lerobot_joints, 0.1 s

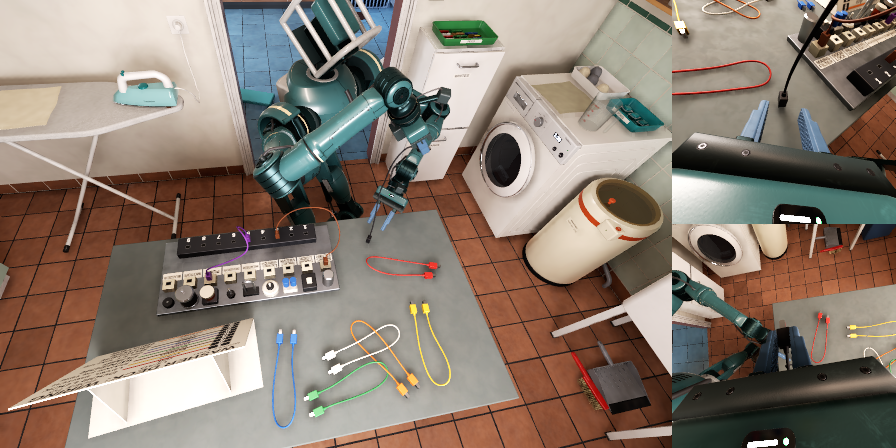R joints 125 46 -79 96 -64 88 9, 445 -139 433, 36 44 -82, 77 -63 -1, 17. L joints 76 18 -96 101 -100 27 -6, 395 -158 65, 3 -82 -57, -100 -5 2, 42. Torso joints 389. Base. Camera 601 -785 968, -29 49 -82, 81 58 6
{"right_j1.pos": 124.9, "right_j2.pos": 46.5, "right_j3.pos": -78.7, "right_j4.pos": 95.6, "right_j5.pos": -63.8, "right_j6.pos": 87.6, "right_j7.pos": 8.9, "right_grip.pos": 15, "left_j1.pos": 76.1, "left_j2.pos": 18.0, "left_j3.pos": -96.3, "left_j4.pos": 101.0, "left_j5.pos": -99.5, "left_j6.pos": 27.3, "left_j7.pos": -5.5, "left_grip.pos": 38, "t1.pos": 389.1, "forward.pos": 0.0, "left.pos": 0.0, "turn_left.pos": 0.0}

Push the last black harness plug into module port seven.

{"right_j1.pos": 124.8, "right_j2.pos": 46.5, "right_j3.pos": -78.7, "right_j4.pos": 95.7, "right_j5.pos": -63.8, "right_j6.pos": 87.5, "right_j7.pos": 9.0, "right_grip.pos": 0, "left_j1.pos": 75.6, "left_j2.pos": 12.6, "left_j3.pos": -96.8, "left_j4.pos": 96.2, "left_j5.pos": -101.8, "left_j6.pos": 28.7, "left_j7.pos": -2.4, "left_grip.pos": 38, "t1.pos": 389.7, "forward.pos": -0.1, "left.pos": -0.1, "turn_left.pos": 0.0}
